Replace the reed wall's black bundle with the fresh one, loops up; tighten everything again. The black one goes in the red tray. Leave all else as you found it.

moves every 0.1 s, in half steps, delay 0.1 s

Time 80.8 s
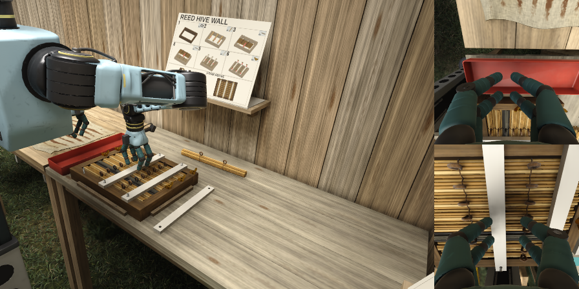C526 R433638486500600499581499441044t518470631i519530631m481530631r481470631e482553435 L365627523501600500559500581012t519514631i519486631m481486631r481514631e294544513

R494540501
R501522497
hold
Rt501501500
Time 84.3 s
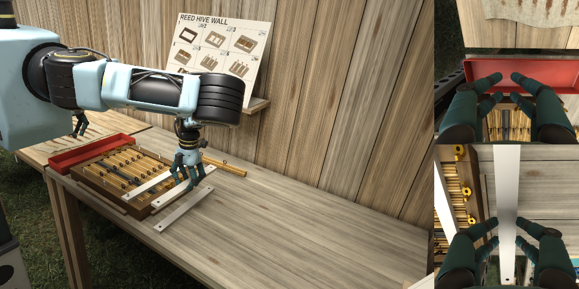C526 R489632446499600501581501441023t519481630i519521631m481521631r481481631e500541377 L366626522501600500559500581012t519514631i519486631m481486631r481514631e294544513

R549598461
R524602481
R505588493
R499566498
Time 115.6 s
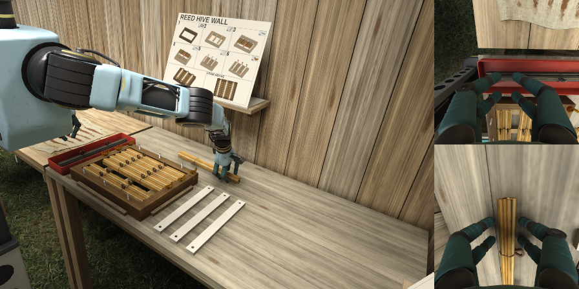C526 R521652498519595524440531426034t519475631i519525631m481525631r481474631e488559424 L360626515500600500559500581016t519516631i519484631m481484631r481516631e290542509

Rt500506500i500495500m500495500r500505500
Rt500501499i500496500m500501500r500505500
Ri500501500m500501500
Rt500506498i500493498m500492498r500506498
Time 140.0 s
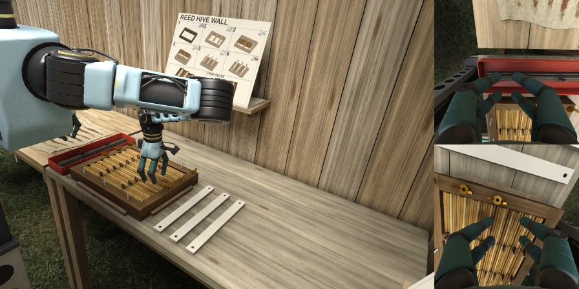C526 R459633459500600500481500402042t519471631i519529631m481530631r481471631e500547402 L360626515500600500559500581016t519516631i519484631m481484631r481516631e290542509

R600500454499386498500
R600502454499386498500e508470428
R597508456499386498500e503476437
R579532465500390500500e501488463
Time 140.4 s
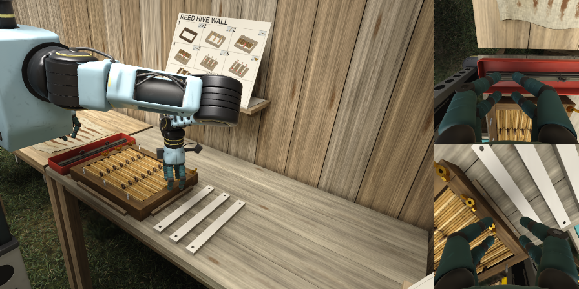C526 R477634452500600500546500411042t519471631i519529631m481530631r481471631e501543389 L360626515500600500559500581016t519516631i519484631m481484631r481516631e290542509

R557556475500402500500
R531568486500432500500
R512564493501464497500
R503542496
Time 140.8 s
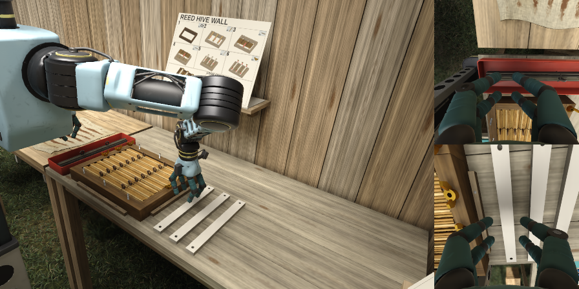C526 R484644449500600500580500440042t519471631i519529631m481530631r481471631e501545389 L360626515500600500559500581016t519516631i519484631m481484631r481516631e290542509

R498520496
hold
hold
R499500498
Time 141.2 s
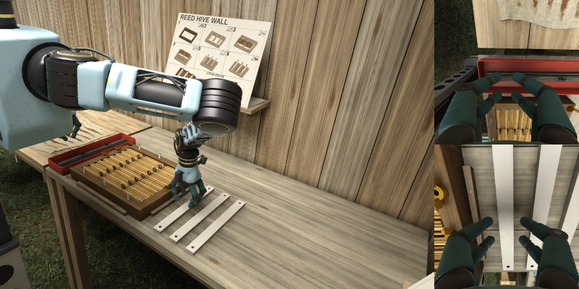C526 R484647449501600500581500441042t519471631i519529631m481530631r481471631e501546389 L360626515500600500559500581016t519516631i519484631m481484631r481516631e290542509

hold
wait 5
R499516498500496500500
R497534499500494500500
R497542499
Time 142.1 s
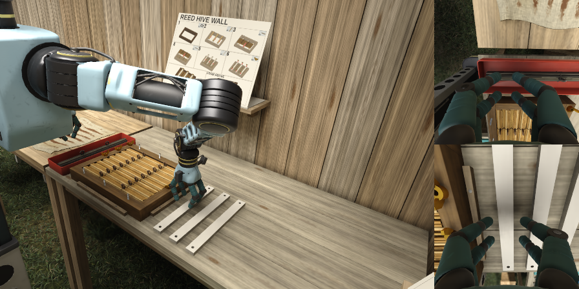C526 R484648449500600500581500442042t519471631i519529631m481530631r481471631e501547391 L360626515500600500559500581016t519516631i519484631m481484631r481516631e290542509

R499538498
R499524498
hold
hold
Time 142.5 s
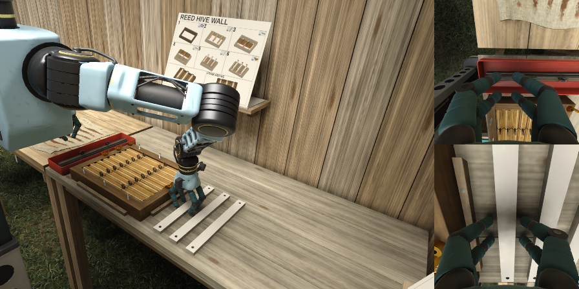C526 R484654449500600500582500443042t519471631i519529631m481530631r481471631e500549393 L360626515500600500559500581016t519516631i519484631m481484631r481516631e290542509

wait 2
Rt500505500i500495500m500495500r500505500
hold
R501502497t500505500m500495500
Rt500505500i500495500m500495500r500505500
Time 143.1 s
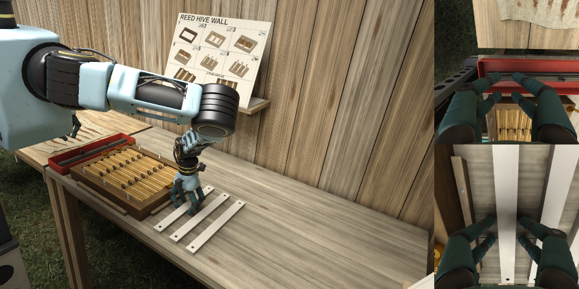C526 R484654449500600500582500443035t519475631i519526631m481527631r481474631e500549393 L360626515500600500559500581016t519516631i519484631m481484631r481516631e290542509

Rt500505500i500495500m500495500r500505500
Rt500505500i500495500m500495500r500505500
Rt500502500i500495500m500495500r500505500
Rt499500500i500501500m500495500r500505500
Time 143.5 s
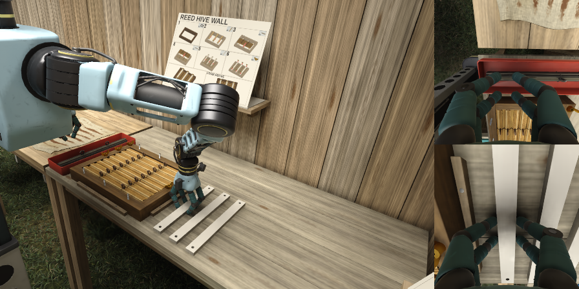C526 R484654449500600500582500443027t519478631i519522631m481523631r481478631e500549393 L360626515500600500559500581016t519516631i519484631m481484631r481516631e290542509

Rt500501500i500498500m500498500r500501500
Rt500509497i500486496m500487496r500513496
Rt500518494i500474490m500475490r500524490
Rt500522490i500467484m500468484r500532484
R499500498
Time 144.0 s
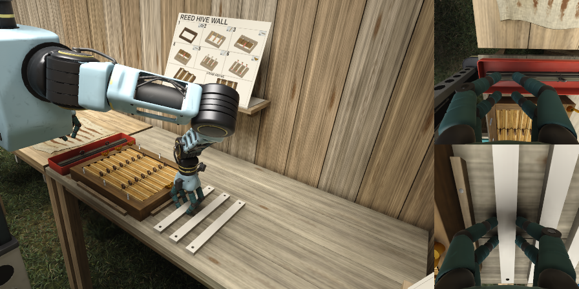C526 R484654449501600500582500443024t518481631i519521631m481521631r481481631e500549393 L360626515500600500559500581016t519516631i519484631m481484631r481516631e290542509

R499494498i500468484r500530485
R499484498t500520492
R499472498
R499452498
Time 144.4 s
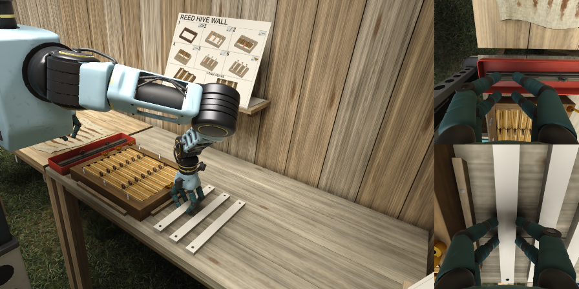C526 R484652449501600500582500443023t519481630i519521631m481521631r481481630e500549392 L360626515500600500559500581016t519516631i519484631m481484631r481516631e290542509

R497428499
R488408507
R470398520e503462494
R443414541498500501500e503468532
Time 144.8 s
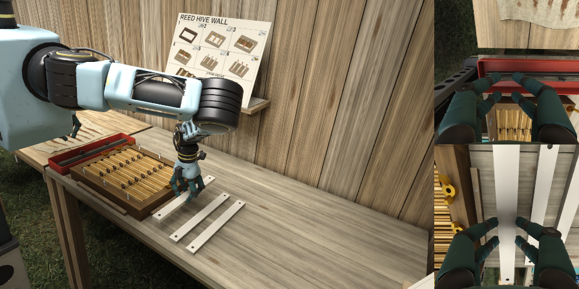C526 R482638450501600501582500443023t519481630i519521631m481521631r481481630e501543387 L360626515500600500559500581016t519516631i519484631m481484631r481516631e290542509

R413448566e499488580
R389482581498502501500e491504616
R377500589e478518634
R374504591e465522636
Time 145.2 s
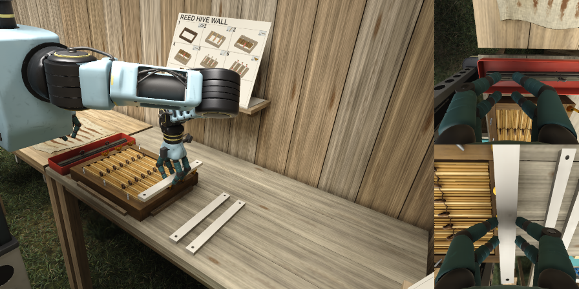C526 R466632462501600499582499442023t519481630i519521631m481521631r481481630e500542403 L360626515500600500559500581016t519516631i519484631m481484631r481516631e290542509

R374504591e453524633
R373504589e441526628
R373504589e430528620
R373504589503502501500e416528616
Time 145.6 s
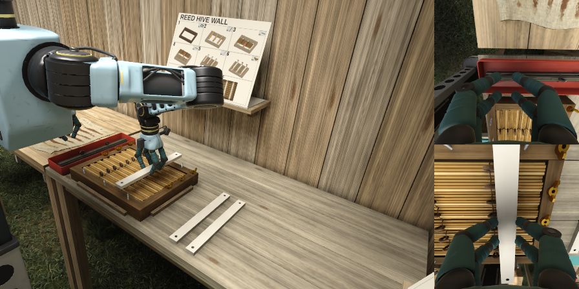C526 R445633478501600499581499442023t519481630i519521631m481521631r481481630e490547426 L360626515500600500559500581016t519516631i519484631m481484631r481516631e290542509

R374504591
R380504586
R390504578
R407504567
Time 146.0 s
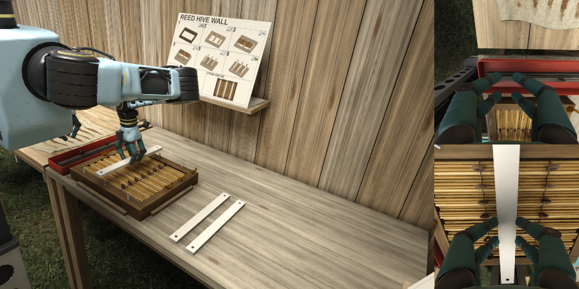C526 R424634493501600499581499441023t519481630i519521631m481521631r481481630e474551443 L360626515500600500559500581016t519516631i519484631m481484631r481516631e290542509

R424502553
R449500536
R474500518
R492500506503502501500
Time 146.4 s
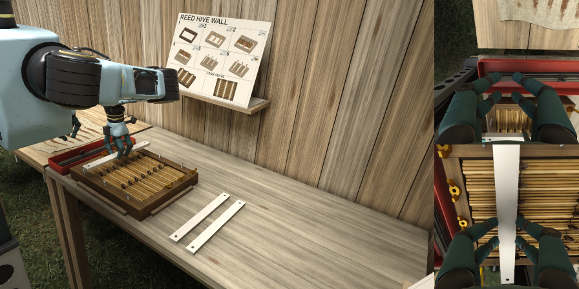C526 R414635500501600499581499441023t519481630i519521631m481521631r481481630e464554449 L360626515500600500559500581016t519516631i519484631m481484631r481516631e290542509

hold
hold
hold
hold
hold
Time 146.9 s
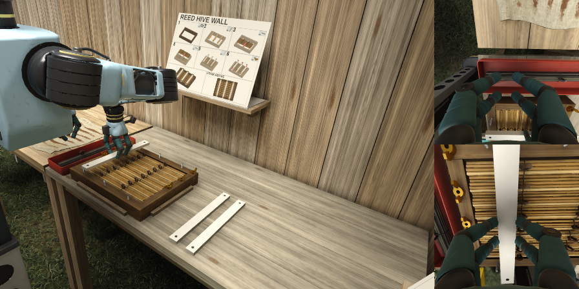C526 R413635501500600500580500441023t519481630i519521631m481521631r481481630e464554449 L360626515500600500559500581016t519516631i519484631m481484631r481516631e290542509

hold
R487500505
R473502514500498500500
R465502519
R469502519
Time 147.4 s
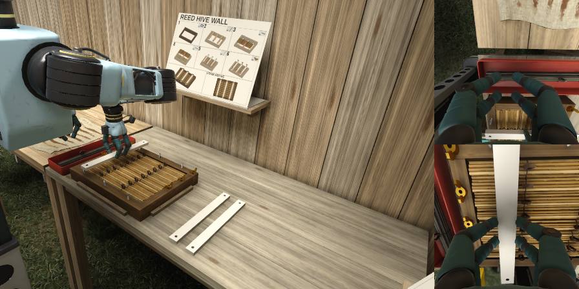C526 R411635502500600500581500441023t519481630i519521631m481521631r481481630e460555450 L360626515500600500559500581016t519516631i519484631m481484631r481516631e290542509

R481502510
R491504505t500519493i500467483
R497508499
R499510498
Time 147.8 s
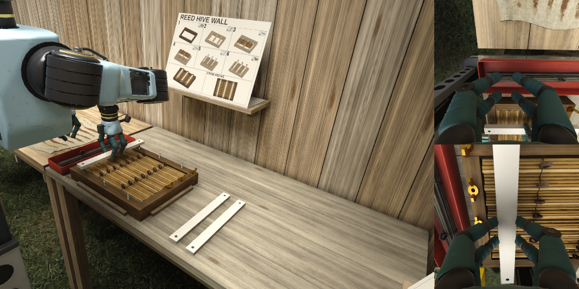C526 R407636505500600500581500441023t519481630i519520631m481521631r481481630e457556451 L360626515500600500559500581016t519516631i519484631m481484631r481516631e290542509

R501512497
R501512497
R501508497
hold
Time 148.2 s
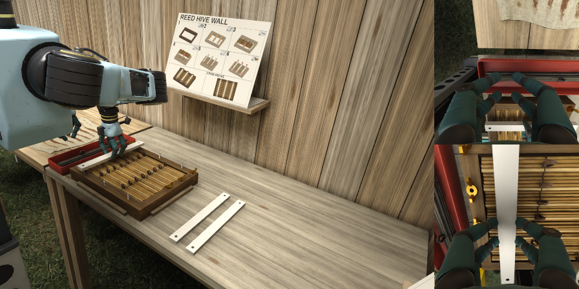C526 R407638505500600500581500441023t519481630i519520631m481521631r481481630e456557451 L360626515500600500559500581016t519516631i519484631m481484631r481516631e290542509

hold
hold
R501506497
R501512497
R501518497
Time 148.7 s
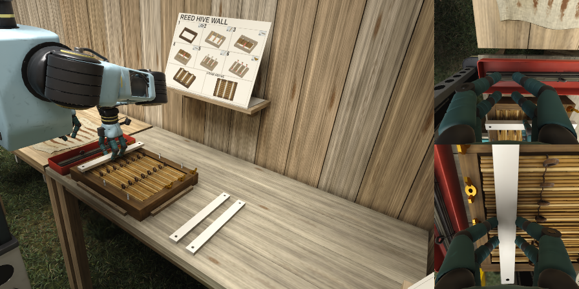C526 R407639505500600500581500441023t519481630i519520631m481521631r481481630e456557451 L360626515500600500559500581016t519516631i519484631m481484631r481516631e290542509

R500516496
R500512496
R499508498
R499504498
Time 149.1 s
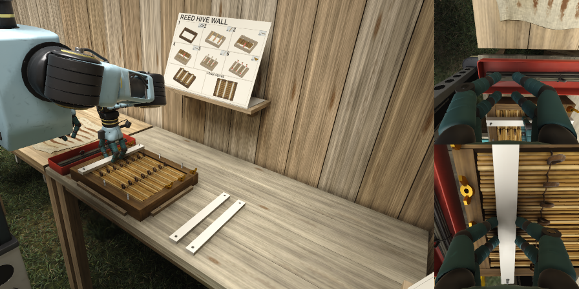C526 R408642504500600500581500441023t519481630i519520631m481521631r481481630e455559451 L360626515500600500559500581016t519516631i519484631m481484631r481516631e290542509

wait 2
Rt500510497i500483493m500484494r500516494
Rt500501500i500501500m500501500r500501500
Rt500498500i500502500m500502500r500498500
Rt500496500i500504500m500504500r500496500
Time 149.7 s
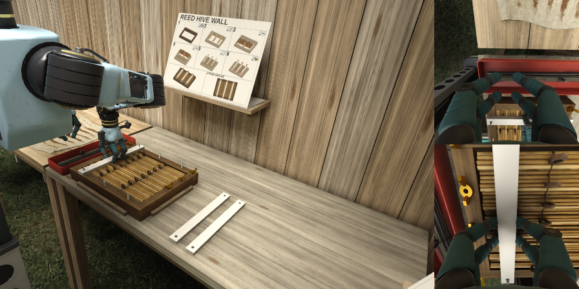C526 R407642505500600500581500441027t519479631i519523631m481523631r481479631e454559451 L360626515500600500559500581016t519516631i519484631m481484631r481516631e290542509

Rt500491500i500507500m500507500r500491500
Rt500491500i500508500m500508500r500491500
Rt500494500i500508500m500505500r500494500
Ri500506500r500496500
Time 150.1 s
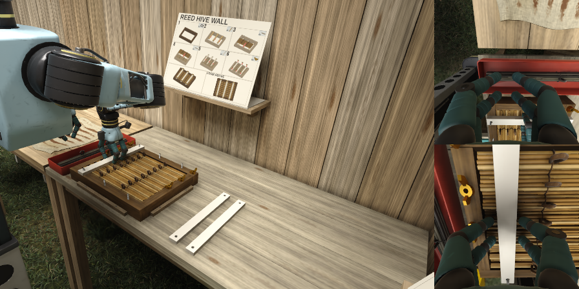C526 R407642505500600500581500441043t519470631i519529631m481530631r481471631e454559451 L360626515500600500559500581016t519516631i519484631m481484631r481516631e290542509

Ri500504500
Ri500499500
R503484496
R507456492r500500501
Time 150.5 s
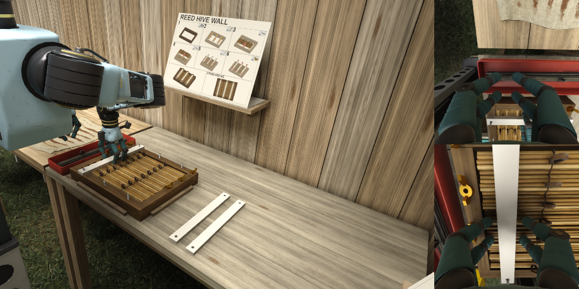C526 R407642505500600500581500441045t519470631i519531631m481530631r481470631e455559451 L360626515500600500559500581016t519516631i519484631m481484631r481516631e290542509

R528442476r500501500
R564450450i500499500r500501500
R597468426
R618484411
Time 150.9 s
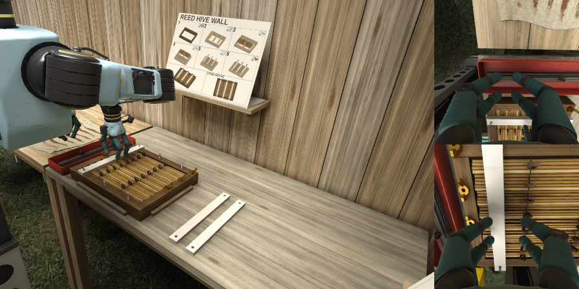C526 R416634499500600501581500441044t519470631i519530631m481530631r481470631e467553447 L360626515500600500559500581016t519516631i519484631m481484631r481516631e290542509

R626494404
R628500403
R628500403
R625500403
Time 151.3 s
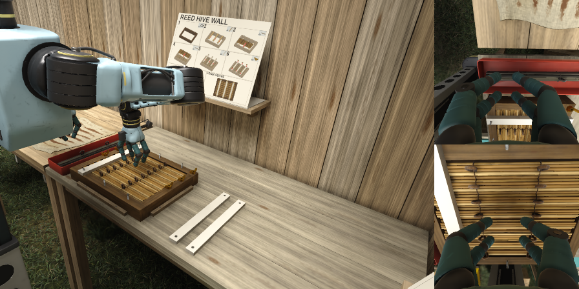C526 R437633483500600501581501441044t519470631i519530631m481530631r481470631e486549432 L360626515500600500559500581016t519516631i519484631m481484631r481516631e290542509

R627500402
R627502402e562474377
R628502403e549474375
R627500402e537476372
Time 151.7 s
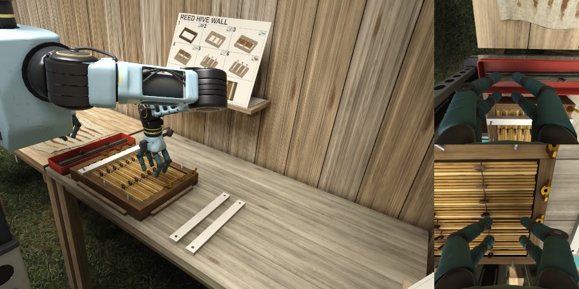C526 R459633468500600501581501441044t519470631i519530631m481530631r481470631e498544411 L360626515500600500559500581016t519516631i519484631m481484631r481516631e290542509

R627500402e526478369
R627500402
R626500404
R626502404
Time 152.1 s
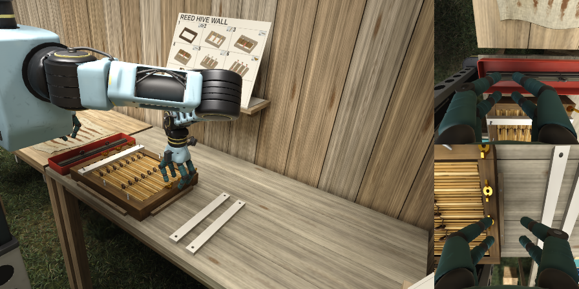C526 R480633452500600501581501441044t519470631i519530631m481530631r481470631e501541388 L360626515500600500559500581016t519516631i519484631m481484631r481516631e290542509

R611518415
R585546433
R552568457
R526574477
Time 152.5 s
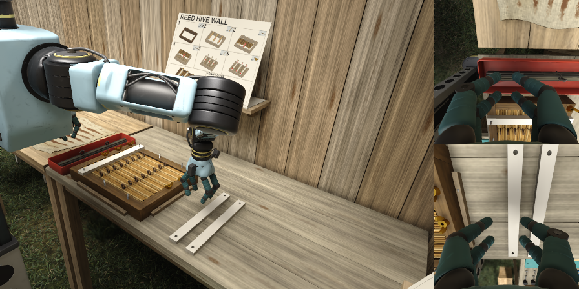C526 R496639440499600500581501441044t519470631i519530631m481530631r481470631e500542376 L360626515500600500559500581016t519516631i519484631m481484631r481516631e290542509

R509558491
R501532497
hold
hold
